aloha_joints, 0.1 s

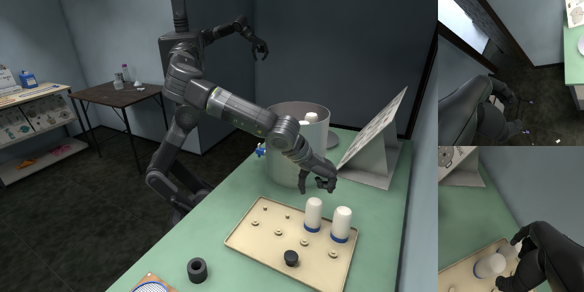R joints 97 88 -121 68 121 -34 -33, 394 -668 150, 0 0 -100, 100 -6 0, 41, tips 15 9 124, 15 85 125, 7 43 74, -10 40 66, -21 39 59. L joints 66 83 -49 130 72 -79 47, 384 330 340, 0 0 -100, -100 0 0, 26, tips 15 -26 124, 24 -67 125, 6 -67 125, -10 -41 66, -21 -39 60. Torso joints 366. Base. Camera 143 -1261 641, -3 88 -48, 100 -2 -8
[1.144, 1.451, -0.855, 2.271, 1.255, -1.371, 0.813, 0.27, 0.015, -0.026, 0.124, 0.024, -0.067, 0.125, 0.006, -0.067, 0.125, -0.010, -0.041, 0.066, -0.021, -0.039, 0.060, 1.690, 1.542, -2.119, 1.181, 2.112, -0.591, -0.581, 0.42, 0.015, 0.009, 0.124, 0.015, 0.085, 0.125, 0.007, 0.043, 0.074, -0.010, 0.040, 0.066, -0.021, 0.039, 0.059, 0.366, 0.000, 0.000, 0.000]

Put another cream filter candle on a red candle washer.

[1.145, 1.450, -0.855, 2.271, 1.254, -1.371, 0.813, 0.27, 0.015, -0.026, 0.124, 0.024, -0.068, 0.125, 0.006, -0.067, 0.125, -0.010, -0.041, 0.066, -0.021, -0.039, 0.059, 1.636, 1.521, -2.137, 1.153, 2.237, -0.542, -0.684, 0.42, 0.016, 0.008, 0.124, 0.015, 0.085, 0.125, 0.007, 0.044, 0.073, -0.010, 0.040, 0.066, -0.021, 0.039, 0.059, 0.366, 0.000, 0.000, 0.000]
